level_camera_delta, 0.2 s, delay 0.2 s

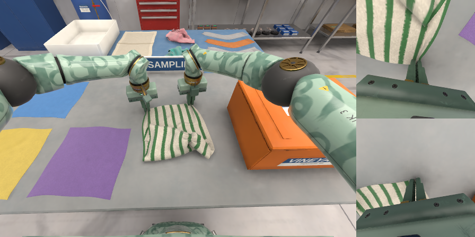R 56 456 459, 0 100 1, 98 0 21, 5. L -138 456 418, 1 100 1, -98 1 -21, 3. Base. Head 0 52. Camera 470, 0 78 62, 100 0 0

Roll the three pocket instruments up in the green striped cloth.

R495504499499500500495 L504504501500500500497
